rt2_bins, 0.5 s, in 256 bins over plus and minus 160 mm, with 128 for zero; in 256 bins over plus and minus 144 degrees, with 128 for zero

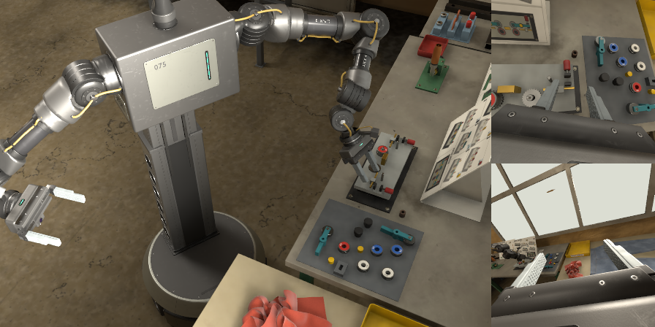R 453 -440 463, 70 71 -7, 71 -70 -5, 110. L 469 450 113, 58 19 -79, 32 -95 0, 52. Camera 1327 -417 1435, -61 30 -73, 49 87 -5

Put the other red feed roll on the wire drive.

0 128 128 128 128 128 128 0 187 44 118 128 128 125 135
